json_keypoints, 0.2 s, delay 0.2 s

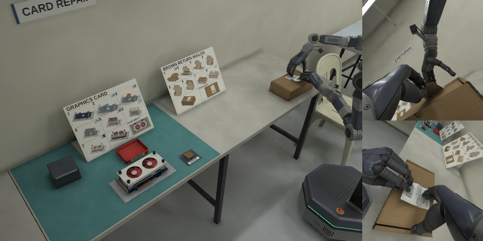R 573 7 899, -9 -10 -99, 23 97 -12, 83, tips 15 -3 125, 21 96 126, 4 95 125, -12 97 122, -28 97 106. L 507 47 912, 91 6 -41, -41 -1 -91, 0, tips 16 -40 124, 21 -52 125, 4 -53 125, -12 -47 121, -28 -49 109. Base. Camera -463 1709 1988, 63 -45 -63, -59 -81 0
{"right": {"points": [583.9, 19.7, 1018.0, 561.2, -42.3, 905.4, 584.5, 57.0, 892.9], "thumb": [14.8, -2.6, 124.6], "index": [20.8, 95.8, 125.9], "middle": [4.4, 94.6, 125.2], "ring": [-12.5, 96.7, 121.8], "little": [-27.9, 97.2, 105.6]}, "left": {"points": [397.2, 39.3, 961.0, 502.5, 46.9, 903.1, 510.7, 47.0, 921.4], "thumb": [15.9, -39.7, 123.5], "index": [21.4, -52.1, 125.1], "middle": [4.1, -52.6, 124.9], "ring": [-12.5, -46.8, 121.4], "little": [-27.8, -48.9, 109.4]}, "base": [0.0, 0.0, 0.000]}

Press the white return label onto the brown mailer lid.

{"right": {"points": [584.8, 19.8, 1012.5, 560.7, -44.9, 901.3, 584.3, 56.1, 886.7], "thumb": [15.0, -1.7, 124.7], "index": [20.9, 96.1, 125.2], "middle": [3.4, 99.7, 126.2], "ring": [-12.5, 96.6, 121.8]}, "left": {"points": [409.1, 43.6, 978.7, 501.9, 48.1, 900.4, 521.7, 49.4, 933.3], "thumb": [14.8, -27.3, 123.8], "index": [21.4, -65.5, 125.2], "middle": [4.1, -65.3, 124.8], "ring": [-12.5, -63.3, 122.4], "little": [-27.7, -64.8, 109.3]}}
